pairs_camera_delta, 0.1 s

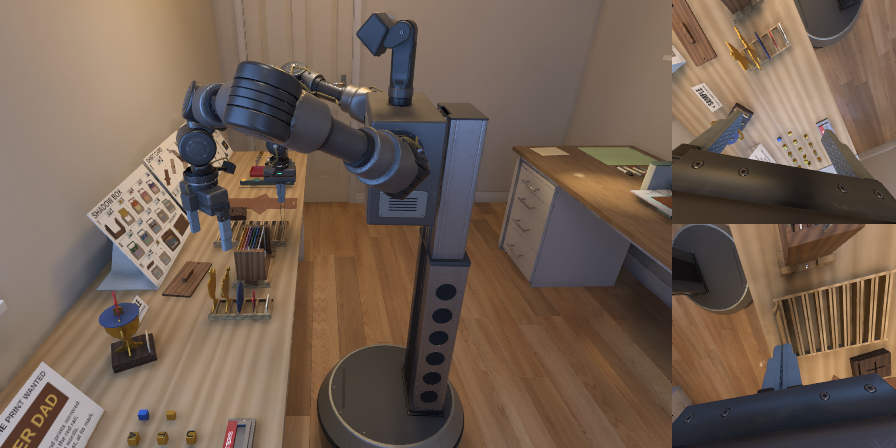R -198 -93 1505, -1 88 47, -100 1 -3, 1. L -278 26 915, 0 89 46, 76 31 -58, 110. Base. Camera 793, 1 -88 -47

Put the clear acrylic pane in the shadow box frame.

R: position x=+0 y=-48 z=-28 rotation rx=+0.1 ry=+0.1 rz=-0.1 grip=-1 | L: position x=+0 y=+0 z=+0 | base forward=+0 left=+0 turn_left=+0.0
